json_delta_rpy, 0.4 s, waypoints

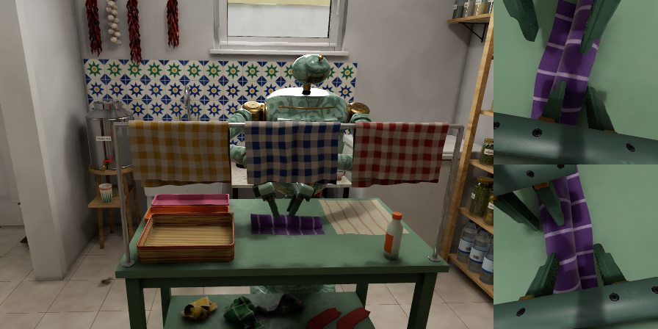R 541 -186 79, -1 36 -93, 100 0 -1, 50. L 507 -122 61, 0 -36 -93, -100 0 0, 29. Base. Camera 1637 -348 596, -95 5 -30, 5 100 2

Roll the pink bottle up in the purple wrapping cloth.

{"right": {"position": {"x": 7.5, "y": -0.2, "z": -0.3}, "rotation": {"roll": 0.0, "pitch": -0.4, "yaw": 0.0}, "grip": 0.57}, "left": {"position": {"x": 25.3, "y": 0.5, "z": -2.0}, "rotation": {"roll": 0.0, "pitch": -0.1, "yaw": 0.1}}}
